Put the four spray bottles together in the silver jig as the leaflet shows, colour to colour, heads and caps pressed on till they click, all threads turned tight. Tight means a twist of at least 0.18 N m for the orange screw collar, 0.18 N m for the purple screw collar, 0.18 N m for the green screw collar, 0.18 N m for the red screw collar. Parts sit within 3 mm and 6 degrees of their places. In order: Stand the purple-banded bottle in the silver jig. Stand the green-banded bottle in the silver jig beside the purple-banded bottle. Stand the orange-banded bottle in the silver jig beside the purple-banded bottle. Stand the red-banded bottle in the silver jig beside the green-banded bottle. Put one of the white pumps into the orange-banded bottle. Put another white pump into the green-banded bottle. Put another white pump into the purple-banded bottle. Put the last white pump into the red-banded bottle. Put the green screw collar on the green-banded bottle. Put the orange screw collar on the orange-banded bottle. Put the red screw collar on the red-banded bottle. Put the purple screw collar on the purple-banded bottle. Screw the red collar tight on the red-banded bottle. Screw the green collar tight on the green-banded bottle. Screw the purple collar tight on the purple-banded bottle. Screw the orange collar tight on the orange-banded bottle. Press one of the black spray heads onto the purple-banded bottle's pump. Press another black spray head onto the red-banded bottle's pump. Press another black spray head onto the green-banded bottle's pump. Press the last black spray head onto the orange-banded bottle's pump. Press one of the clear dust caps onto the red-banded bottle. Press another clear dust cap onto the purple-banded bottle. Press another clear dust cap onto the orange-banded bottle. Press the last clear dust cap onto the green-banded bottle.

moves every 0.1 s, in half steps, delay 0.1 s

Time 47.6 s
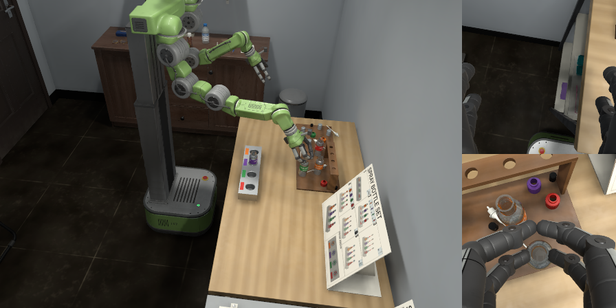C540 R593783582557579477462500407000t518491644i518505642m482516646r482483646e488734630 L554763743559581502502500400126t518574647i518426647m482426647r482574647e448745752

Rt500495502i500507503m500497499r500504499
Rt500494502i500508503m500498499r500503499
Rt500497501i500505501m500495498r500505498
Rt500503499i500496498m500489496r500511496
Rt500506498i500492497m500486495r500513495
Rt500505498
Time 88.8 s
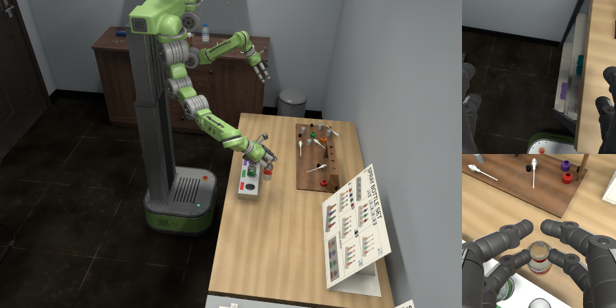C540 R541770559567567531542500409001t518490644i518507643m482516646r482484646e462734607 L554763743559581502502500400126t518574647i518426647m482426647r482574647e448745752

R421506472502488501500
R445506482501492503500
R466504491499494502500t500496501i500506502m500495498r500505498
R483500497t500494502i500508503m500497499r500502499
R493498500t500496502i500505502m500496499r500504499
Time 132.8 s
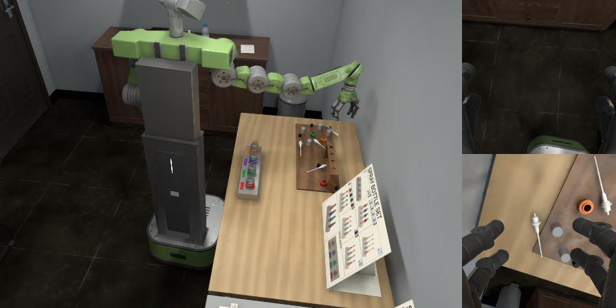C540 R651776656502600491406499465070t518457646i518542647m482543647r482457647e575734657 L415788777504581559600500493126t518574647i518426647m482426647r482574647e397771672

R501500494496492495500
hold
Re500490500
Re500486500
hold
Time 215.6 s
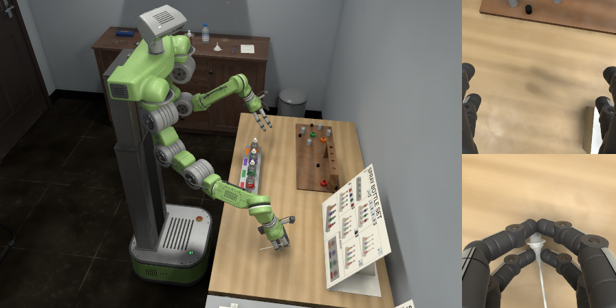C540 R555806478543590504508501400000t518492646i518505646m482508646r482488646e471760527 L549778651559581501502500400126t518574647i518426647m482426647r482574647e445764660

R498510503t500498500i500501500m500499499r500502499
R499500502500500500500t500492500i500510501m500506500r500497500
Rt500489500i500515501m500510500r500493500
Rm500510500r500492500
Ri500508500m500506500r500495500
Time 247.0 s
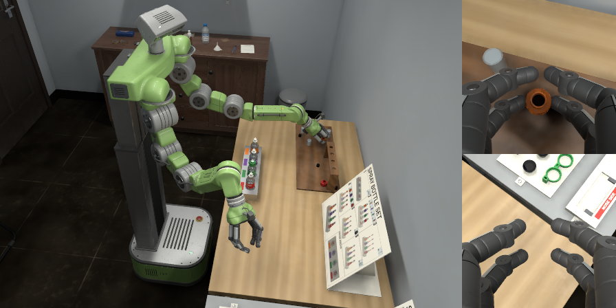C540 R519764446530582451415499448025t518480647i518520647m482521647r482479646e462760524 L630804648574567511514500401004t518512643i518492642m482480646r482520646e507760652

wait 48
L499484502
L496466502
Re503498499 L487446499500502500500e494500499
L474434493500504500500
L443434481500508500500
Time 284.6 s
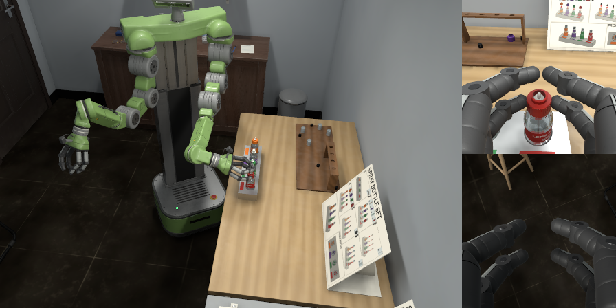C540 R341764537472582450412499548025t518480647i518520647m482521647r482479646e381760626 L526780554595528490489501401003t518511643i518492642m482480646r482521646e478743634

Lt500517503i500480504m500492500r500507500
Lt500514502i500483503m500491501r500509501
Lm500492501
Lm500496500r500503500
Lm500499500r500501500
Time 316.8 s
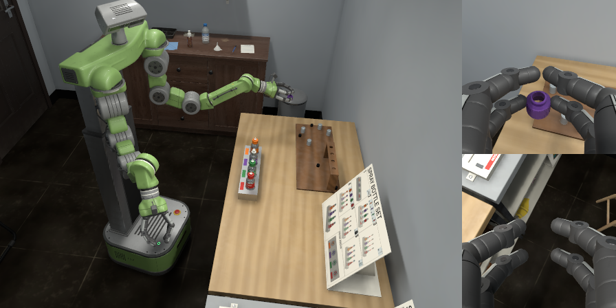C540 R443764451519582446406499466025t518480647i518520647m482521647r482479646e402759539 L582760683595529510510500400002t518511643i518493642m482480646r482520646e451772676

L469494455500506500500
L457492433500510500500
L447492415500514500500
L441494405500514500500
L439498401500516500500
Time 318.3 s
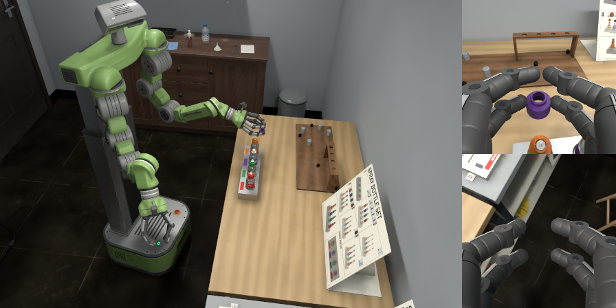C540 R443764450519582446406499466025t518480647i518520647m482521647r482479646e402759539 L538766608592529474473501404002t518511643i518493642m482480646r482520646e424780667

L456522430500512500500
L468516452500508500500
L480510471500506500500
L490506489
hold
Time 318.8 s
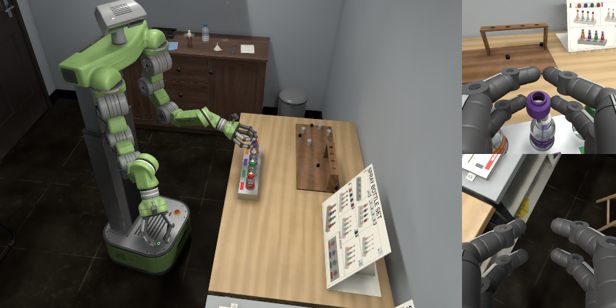C540 R443764450519582446406499466025t518480647i518520647m482521647r482479646e402759539 L531771596590529468466501406002t518511643i518493642m482480646r482520646e422781666

hold
hold
L499498502
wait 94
L500502496
L503506492
L501514494
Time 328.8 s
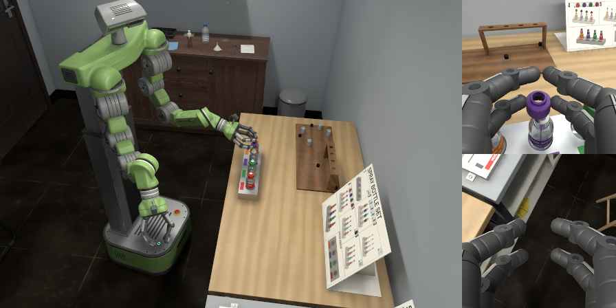C540 R443764450519582446406499466025t518480647i518520647m482521647r482479646e402759539 L531771595590529468466501406002t518511643i518493642m482480646r482520646e423781665

L500520500
L498520503
L500514504
L500506504
hold
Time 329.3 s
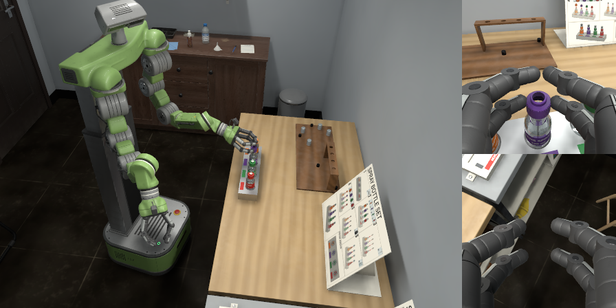C540 R443764450519582446406499466025t518480647i518520647m482521647r482479646e402759539 L531776594590529468466501406002t518511643i518493642m482480646r482520646e422782666

hold
hold
hold
hold
L498498503
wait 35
L496504502
L496508502
L496512502
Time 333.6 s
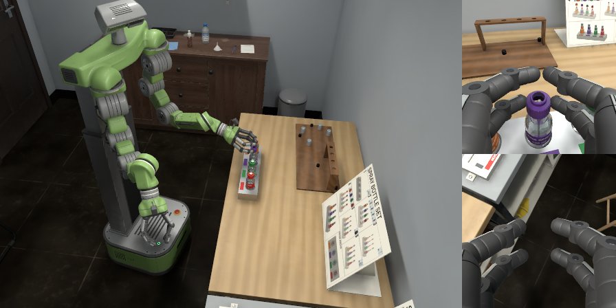C540 R443764450519582446406499466025t518480647i518520647m482521647r482479646e402759539 L531777595590529468466501406002t518511643i518493642m482480646r482520646e422782666

L499512502t500501500
L499508502t500505501i500495502m500509497r500492497
Lt500512503i500485504m500499500r500501500
Lt500516503i500479504m500492500r500508500
Lt500513502i500483503m500491501r500509501
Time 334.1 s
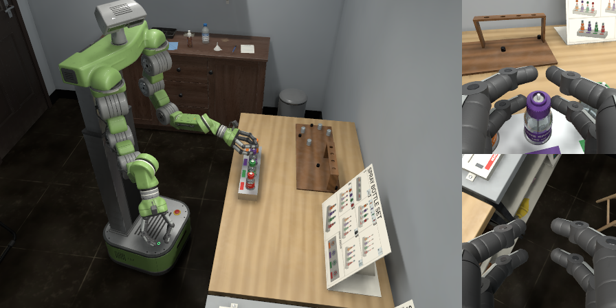C540 R443764450519582446406499466025t518480647i518520647m482521647r482479646e402759539 L531779594590529468466501406019t518519645i518485644m482479646r482522646e421783667

Lt500507501
Lr500503500
Lm500499500
hold
hold
L498484503
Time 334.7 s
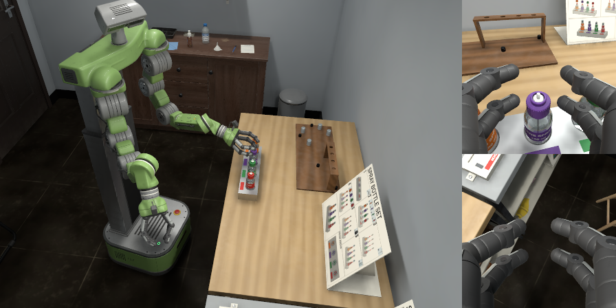C540 R443764450519582446406499466025t518480647i518520647m482521647r482479646e402759539 L531779594590529468466501406042t518529647i518472646m482471647r482529646e421783667

L499468502503502499500t500503500i500497500m500497500r500503500
L497464498519506495500t500506500i500494500m500495500r500506501
L495468492541512490500t500505500m500495500
L491478488559518485500r500503500
L491486485571520480500
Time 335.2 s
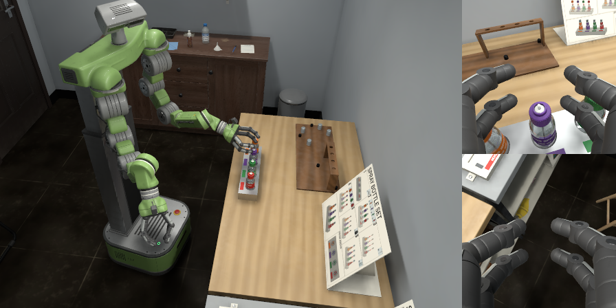C540 R443764450519582446406499466025t518480647i518520647m482521647r482479646e402759539 L530771593590531468461523411052t518534647i518467646m482467647r482534647e424780664

L489492484575520481500
Rt500498500i500502500m500502500r500498500 L491492485575522481500
R501498506499496502500t500496500i500504500m500504500r500496500 L491492485575522481500
R504496509499488506500 L491492485575522481500
R508496517498478511500 L489494484575522481500
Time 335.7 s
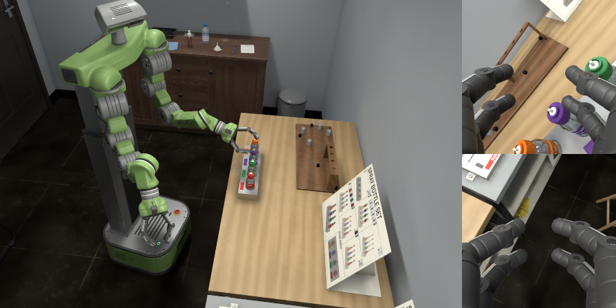C540 R443764451519582446407498464030t518477647i518523647m482523647r482477647e403759539 L528770588590535474457580459053t518534647i518466646m482466647r482534646e426777659

R514496523495468516500 L489494484574522482500
R520496531494456522500 L491496485576522484500
R526494537493444526500 L491496485576524484500
R530494542493436531500 L491498485576524484500
R533494546493430534500 L489500484573524484500
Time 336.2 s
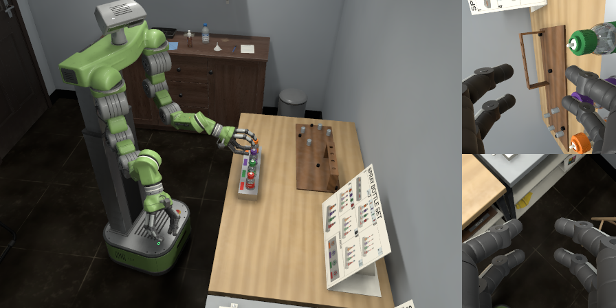C540 R448763457524583449426482435033t518476647i518524647m482525647r482476647e403759541 L526769584591536480469592525053t518534647i518466646m482466647r482534646e427775655

R533494546492428535500 L491500485573524484500
R535494545491428534500 L491502485575524485500
R534494547492426532500e521494501 L491504485577524486500
R534494547492426532500e522494499 L489504484577524486500
R535494545490426531500e523494500 L489506484575524485500
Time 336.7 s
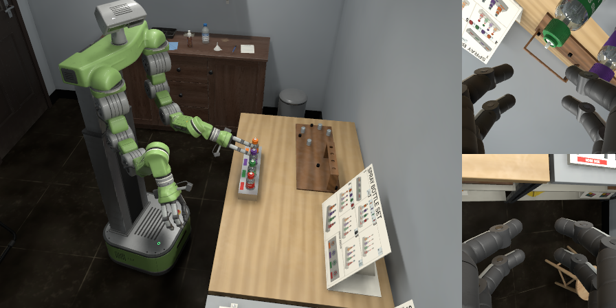C540 R459762471527588461500459409033t518476647i518524647m482525647r482476647e409758543 L523770579592535485496547588053t518534647i518466646m482466647r482534646e427772650

R534496547489426529500e519486507 L491508485575524485500e500498493
R534498547489426529500 L491508485577522486500
R534498547490424527500 L490508486577522486500
R534498547489424526500 L488512485576522488500
R534498547490424524500 L491512485576522488500
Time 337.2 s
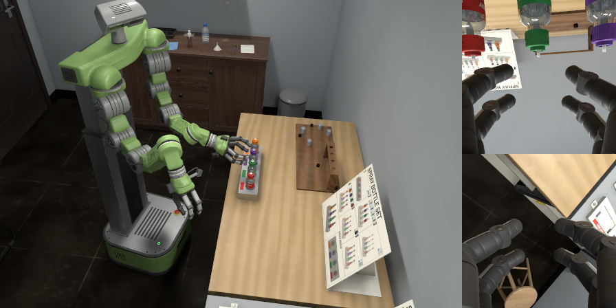C540 R468762482526592470563460434033t518476647i518524647m482525647r482476647e413755545 L521772574594532489517483597053t518534647i518466646m482466647r482534646e427771648

R534498547491424523500 L491512485577522486500
R534498547489424521500 L489514484577522486500
R534498547489424521500 L491514485576520488500
R534500547490422520500 L490516486577520489500
R534502547489422517500 L490518486578520487500
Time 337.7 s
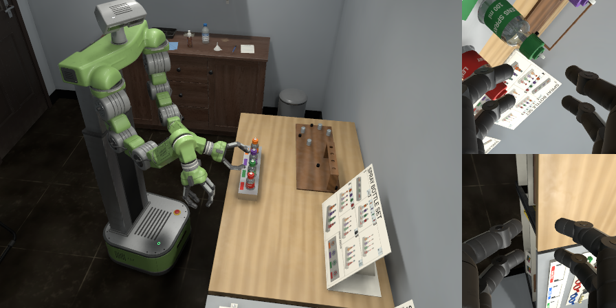C540 R479762496524595479597476506033t518476647i518524647m482525647r482476647e419752548 L518776569596527492528417549053t518534647i518466646m482466647r482534646e427769644

R534502547489422517500 L491518485577520486500
R534502547489422517500 L489520484576518488500
R534502547489422517500 L489522484576518488500
R534502547491422515500 L491522485578516487500
R534502547492420514500 L491524485578516487500
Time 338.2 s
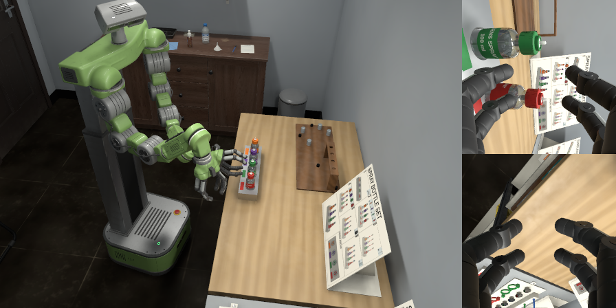C540 R487764507521597486574493567033t518476647i518524647m482525647r482476647e423748552 L516781565597522493520404483053t518534647i518466646m482466647r482534646e426769641

R534504547491420511500 L491524485577516486500
R533506549491420511500 L490526486577516486500
R533504549493420512500 L490526486578514487500
R534504547493420512500 L490528486577514486500
R534506547492420509500 L490524486571514488500
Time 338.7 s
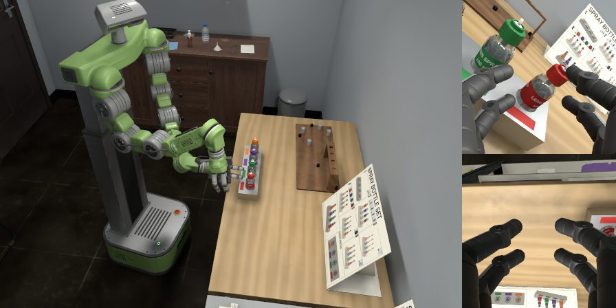C540 R498765520516599494499506600033t518476647i518524647m482525647r482476647e431743556 L514789559599513493501447415053t518534647i518466646m482466647r482534646e426767636

R534508547493420507500 L491522488564512488500
R534506547495420509500 L494518491553510490500
R534506547496420507500 L494514494539508494500
R533508549496418507500 L497508498526506495500
R533508549497418505500 L497504501517504496500
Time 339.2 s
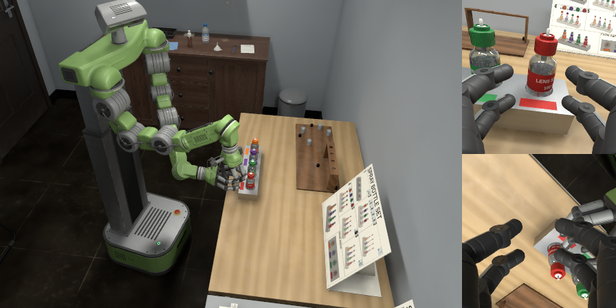C540 R508768533510599499430508571033t518476647i518524647m482525647r482476647e439740560 L512795556599509489489495401053t518534647i518466646m482466647r482534646e426766633

R533508549497420505500
R533510546497420505500
R534510547498420503500
R533510549498420503500
R529508544498426503500
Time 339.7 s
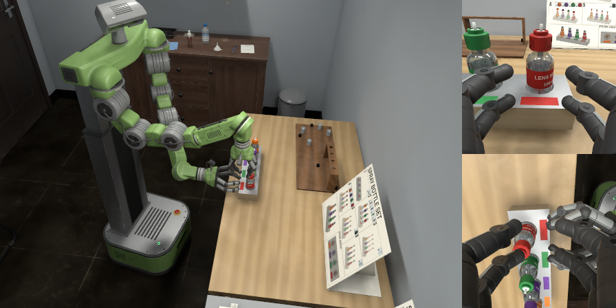C540 R518771545504600502400504501033t518476647i518524647m482525647r482476647e448739564 L512795556599508488488500401053t518534647i518466646m482466647r482534646e426766633

R525506539498434503500
R522506533499446502500
R516504527499458502500
R510502518499472502500
R503500511500482500500
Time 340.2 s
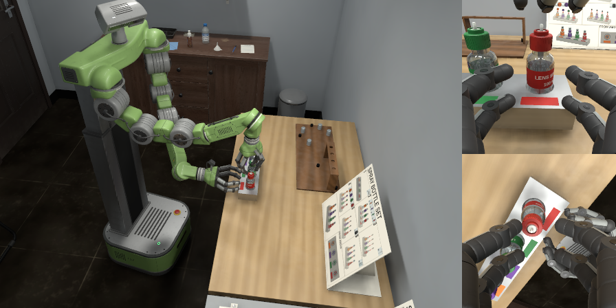C540 R525774554499600501413499451033t518476647i518524647m482525647r482476647e455738568 L512795556599508488488500401053t518534647i518466646m482466647r482534646e426766633

R499498506
R498498503
hold
hold
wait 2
R495496504
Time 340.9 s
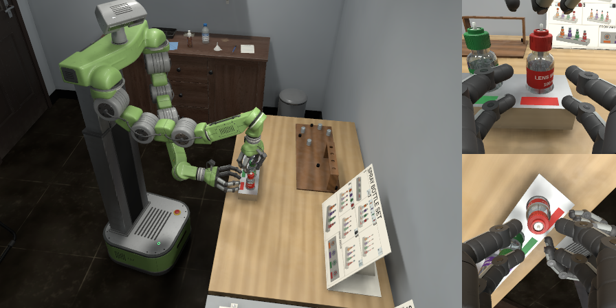C540 R525774555499600501416500446033t518476647i518524647m482525647r482476647e455738568 L512795556599508488488500401053t518534647i518466646m482466647r482534646e426766633

hold
hold
hold
R496498502 L507500500
L517502499
L527504498
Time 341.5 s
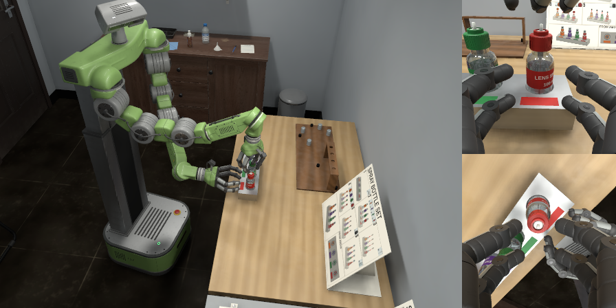C540 R525774555499600501416500446033t518476647i518524647m482525647r482476647e454738568 L513795556599508488488500401053t518534647i518466646m482466647r482534646e427766632

L533502497500500500500
L535502496
L534502498
L529500499
L521500501
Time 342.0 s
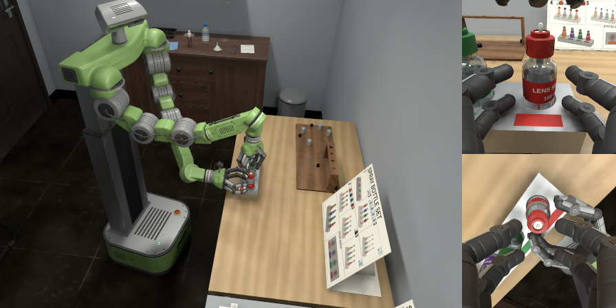C540 R525774555499600501416500446033t518476647i518524647m482525647r482476647e454738568 L522796554599508489488501401053t518534647i518466646m482466647r482534646e431765629

L509498501e507502497
L502498501e503504499
Le503502499
Lt500497500i500503500m500503500r500497500
Lt500495500i500505500m500505500r500495500
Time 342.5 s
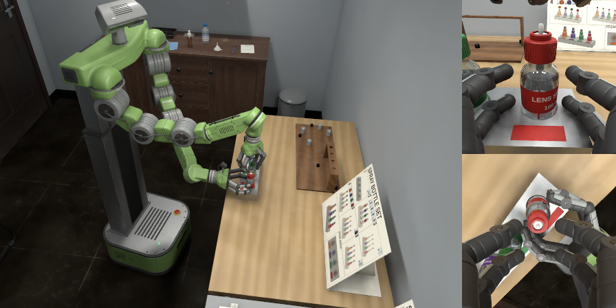C540 R525774555499600501416500446033t518476647i518524647m482525647r482476647e454738568 L525797554599508488488500401053t518534647i518466646m482466647r482534646e433765628

Lt500495500m500505500
Lt500495500i500505500m500505500r500495500
Lt500495500i500505500m500506500r500495500
Lt500495500i500505500m500506500r500495500
Lt500495500i500505500m500506500r500495500
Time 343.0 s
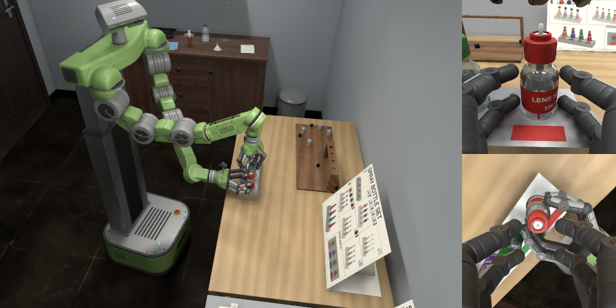C540 R525774555499600501416500446033t518476647i518524647m482525647r482476647e454738568 L525797554599508488488500401038t518527647i518473647m482473647r482528647e433765628

Lt500499500i500501500m500502500r500499500
Lt500493497i500510497m500511496r500490497
Lt500486495i500520493m500521492r500480493
Lt500481493i500527490m500528489r500473490
Li500525491
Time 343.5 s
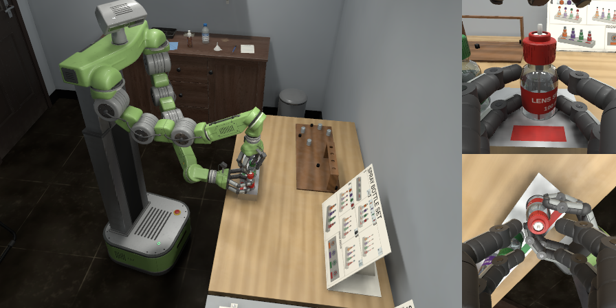C540 R525774555499600501416500446033t518476647i518524647m482525647r482476647e454738568 L525797554599508488488500401032t519524646i518476646m482476646r482525646e433765628

hold
Li500523491m500525490
hold
R497500501
R498510499500508500500
R499520497500516500500e501508498
R499530497500514500500e498512499
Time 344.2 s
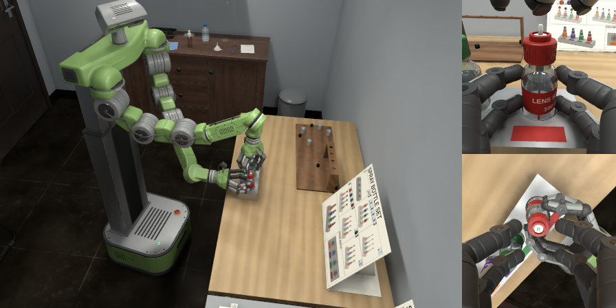C540 R525776554499600502413500451033t518476647i518524647m482525647r482476647e454739568 L525796554599508488488500401030t519523646i518477646m482477646r482524646e433765628

R498536499498508499500
R497532501
R498520503t500504500i500497500m500497500r500503500
R496510502t500509500i500491500m500492500r500508500
R496502502t500513500i500488500m500488500r500512500
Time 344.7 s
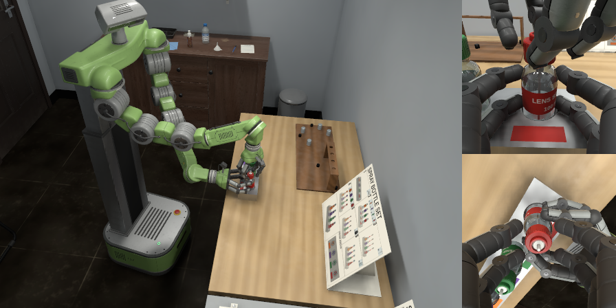C540 R525784554499600501411500454026t518480647i518521647m482522647r482478647e453744568 L525797554599508488488500401030t519523646i518477646m482477646r482524646e433765628

Rt500506500i500489500m500488500r500512500
Rt500506500i500494500m500495500r500505500
Rt500503499i500498499m500499499r500501499
Rt500509497i500491496m500492496r500509496
Rt500509496i500488494m500489495r500511495
R497498501500510500500i500490495
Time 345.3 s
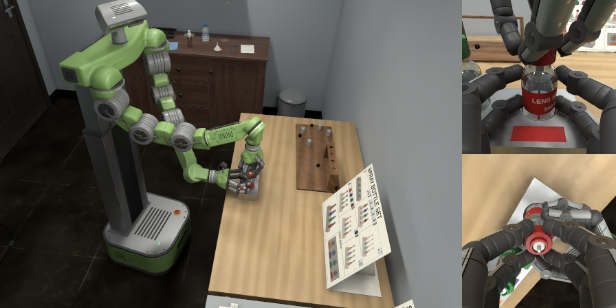C540 R525784554499600501411500454007t518489647i518511646m482512646r482488646e453744568 L525796554599508488488500401030t519523646i518477646m482477646r482524646e433765628

R497498501500550500500t500509496i500489495m500489495r500511495
R496496502499592502500t500510496i500488495m500488495r500512495
R498496503499612502500t500511495i500486494m500486494r500514494
R498496503499618502500t499511495i500485493m500485493r500515493
R496496502499618502500i500484493r500515493
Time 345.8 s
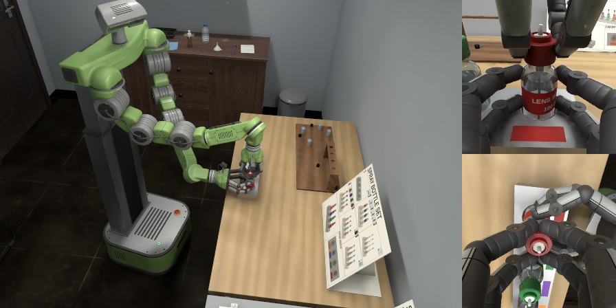C540 R525784554499600501402499522000t519493645i518508645m482508644r482492644e452740568 L525796554599508488488500401029t519523646i518477646m482477646r482524646e433765628

R497496501497616501500t499509496i500486494m500487494r500514494
R497496501497616501500t499507496i500489495m500489495r500511495e502484501
R496496502499616502500t499506498i500490496m500491497r500509497
R496496502499618502500t499504498i500493497m500494498r500507498
R497498501499618502500t499504498i500494497m500495498r500506498
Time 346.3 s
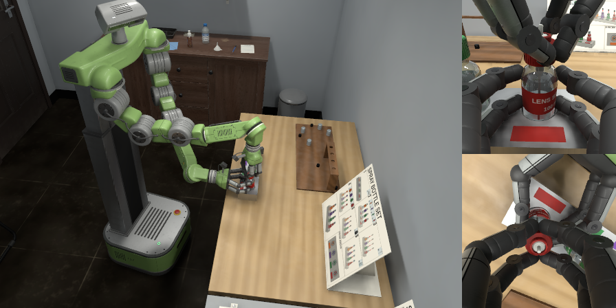C540 R525784554499600501465498594000t519493646i518507645m482508645r482492645e451737568 L525796554599508488488500401029t519523646i518477646m482477646r482524646e433765628

R496498502499616502500t499502499i500495498m500496499r500504499
R496498502498616503500i500497499m500497499r500503499e504486500
R496498502498616503500i500498500m500498500r500502500e507498500
R496498502499618502500t500502499i500498499m500499500r500501500e506500499
R496498502499618502500i500499499m500499500e504498498
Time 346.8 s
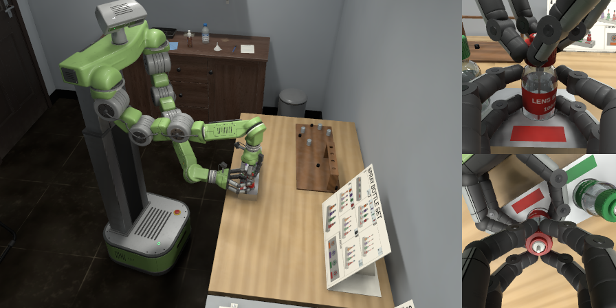C540 R525784554499600501576500565002t519492646i518509646m482509646r482491646e451732568 L525796554599508488488500401029t519523646i518478646m482477646r482524646e433765628

R496500502499618502500t500501500i500499499m500499500r500501500e504500498
R498500503499616502500r500500499e504500498
R499498502499616502500i500499500m500499500r500499500e504498498
R497498501499616502500e504500498
R496498502500618500500e501502498
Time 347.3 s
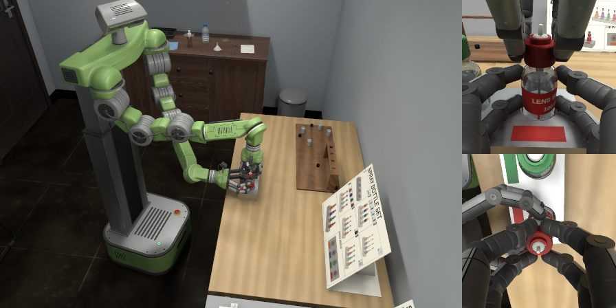C540 R525784554499600501596502472002t519492647i518510646m482510646r482490646e451732568 L525796554599508488488500401029t519523646i518477646m482477646r482524646e433765628

R496500502497618501500e500498500
R497500501497618501500t499499500e503498499
R498500503499616502500m500499500e504502498
R496498502499616502500m500501500e503498499
R496498502499618502500t500496499i500504500m500504500r500497500e503498499
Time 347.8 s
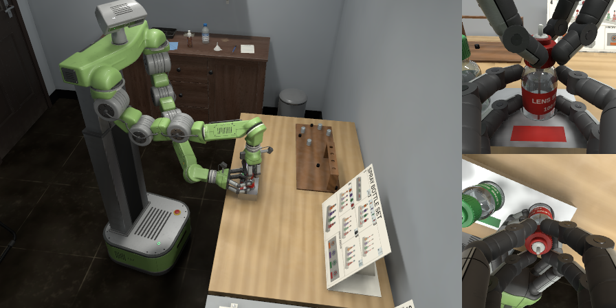C540 R525784554499600501507502400003t519491647i518509646m482510646r482490646e451732568 L525796554599508488488500401029t519523646i518477646m482477646r482524646e433765628

R497500501497610501500t500490500i500510501m500510501r500491501
R499500502497570501500t500486500i500515500m500513500r500487500
R498498503500528500500t500488500i500513500m500511500r500488500
R498496503t500494500r500493500
Ri500503500
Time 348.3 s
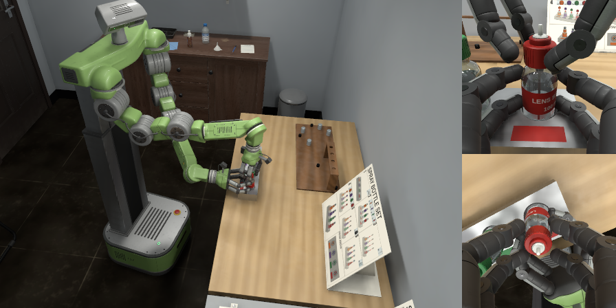C540 R525784554499600501445500417028t519477646i518521646m482522646r482479646e451731568 L525796554599508488488500401029t519523646i518477646m482477646r482524646e433765628

hold
hold
R497498501500450500500
R497498501501402498500
R499498502501384498500
R498500503501382498500
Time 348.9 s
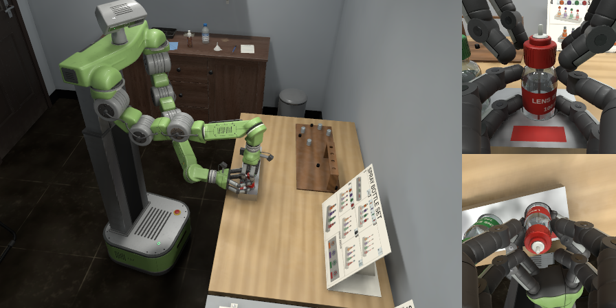C540 R525784554499600501488501401033t519475647i518524646m482524646r482476647e451733568 L525796554599508488488500401029t519523646i518477646m482477646r482524646e433765628

R498498503501384498500
R496498502501384498500
R497498501501382498500
R499500502503382499500
R499500502503382499500
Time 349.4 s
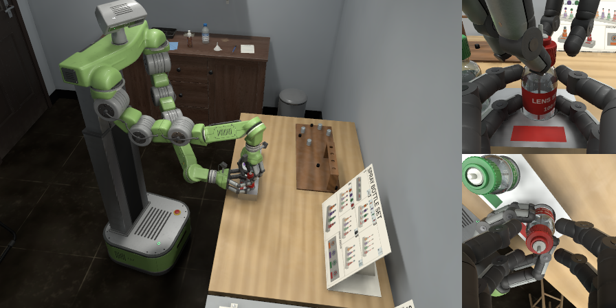C540 R525784554499600501584501446033t519475647i518524646m482524646r482476647e452738568 L525796554599508488488500401029t519523646i518477646m482477646r482524646e433765628

R496498502501384498500 Li501523491m501525490r501475490
R496498502501384498500
R498498503501382498500
R499498502501382498500
R497498501501384498500
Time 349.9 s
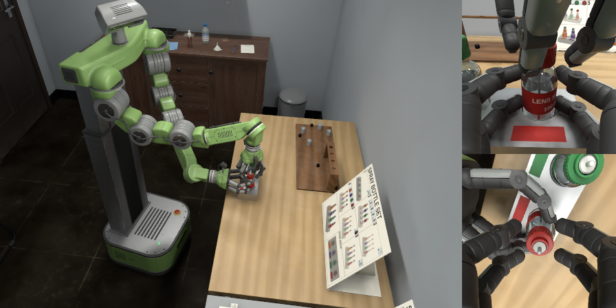C540 R525784554499600501586500551033t519475647i518524646m482524646r482476647e453742568 L525796554599508488488500401029t519523646i518477646m482477646r482524646e433765628

R497498501501384498500
R498498503501384498500
R498498503501384498500e504498500
R498498503501382498500e502492501 Le501502498
R496498502501382498500
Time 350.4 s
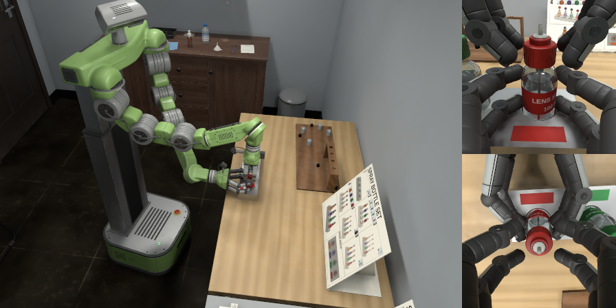C540 R526784554499600502493498600033t519475647i518524646m482524646r482476647e453743568 L525796554599508488488500401029t519523646i518477646m482477646r482524646e433765628

R496498502501384498500e504502500
R499496502501384498500e503496502
R497500501501382498500t500503500i500498500m500498500r500503500
R496500502501382498500t500508500i500492500m500492500r500508500e500498500 Le501502498
R496498502501384498500t500512500i500489500m500488500r500512500 Li501523491m501525490r501475490
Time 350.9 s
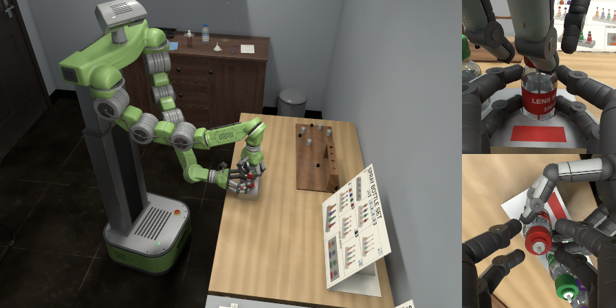C540 R525784554498600502407498538031t519477647i518523646m482524646r482477647e453743568 L525796554599508488488500401029t519523646i518477646m482477646r482524646e433766628

R498498503501382498500t500511500i500489500m500488500r500511500 Li501523491m501525490r501475490
R499498502501390498500t500504498i500494498m500494498r500507498 Li501523491m501525490r501475490
R499496502501430498500t500515493i500478490m500478490r500522490 Li501523491m501525490r501475490
R496498502501474498500t500523488i500468481m500468481r500533480 Li501523491m501525490r501475490
Rt500524487i500468480m500468479r500533478 Li501523491m501525490r501475490
